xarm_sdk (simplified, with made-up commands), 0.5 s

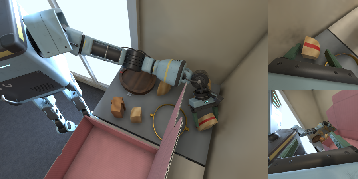R 395 -97 1323, -25 97 -7, 95 23 -21, 110. L 498 749 925, 71 -3 -70, -9 -100 -5, 84. Base. Camera 589 401 1596, -49 12 -86, 34 94 -6
right.set_servo_cartesian([395.5, -97.1, 1322.9, -109.4, -77.2, 33.5])
right.set_gripper_position(850)
left.set_servo_cartesian([497.6, 749.4, 925.1, -176.3, -45.2, -7.6])
left.set_gripper_position(652)
base.move(0.0, 0.0, 0.0)

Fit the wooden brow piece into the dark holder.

right.set_servo_cartesian([395.3, -97.2, 1322.9, -109.9, -77.2, 34.0])
left.set_servo_cartesian([501.0, 749.0, 917.5, -176.3, -45.2, -7.6])
